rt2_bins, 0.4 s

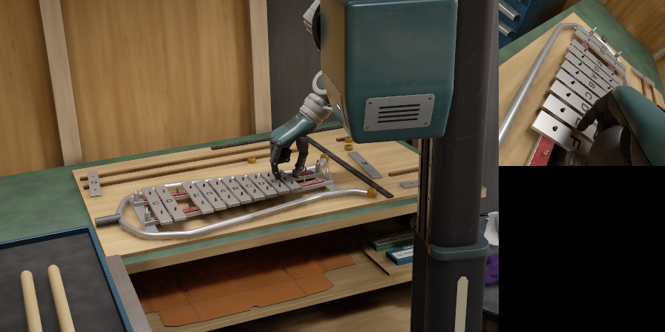R 123 -445 52, 9 0 -100, 96 25 9, 16, tips 15 25 124, 15 69 125, 7 44 69, -10 40 61, -21 39 55. Base. Camera 329 1115 692, -7 -93 -37, -99 10 -5

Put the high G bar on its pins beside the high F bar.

0 146 124 149 128 128 128 212 128 128 128 128 128 128 128 128 129 128 128 130 128 128 130 128 128 128
